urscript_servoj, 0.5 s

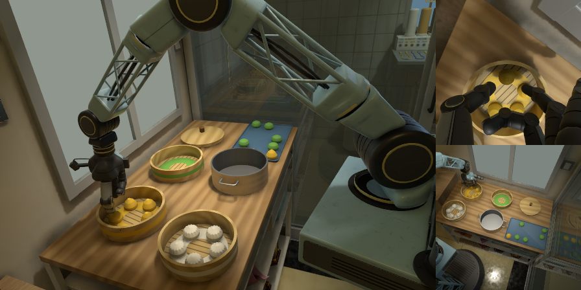R joints -28 44 -13 91 14 40 56, 782 259 92, 11 4 -99, 68 -73 4, 53, tips 0 -38 176, 30 128 154, 0 38 178, -30 -25 119. Torso joints 486. Camera 11 672 654, 55 -70 -45, -81 -58 -8
servoj([-0.4953, 0.7686, -0.2227, 1.5893, 0.2498, 0.6907, 0.9783])
rq_move(166)
set_thumb([0.000, -0.038, 0.176])
set_index([0.030, 0.128, 0.154])
set_middle([0.000, 0.038, 0.178])
set_ring([-0.030, -0.025, 0.119])
set_torso([0.486])

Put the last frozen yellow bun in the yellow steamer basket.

servoj([-0.3653, 0.6063, -0.2041, 1.7820, 0.2349, 0.6666, 0.7918])
set_thumb([0.000, -0.038, 0.175])
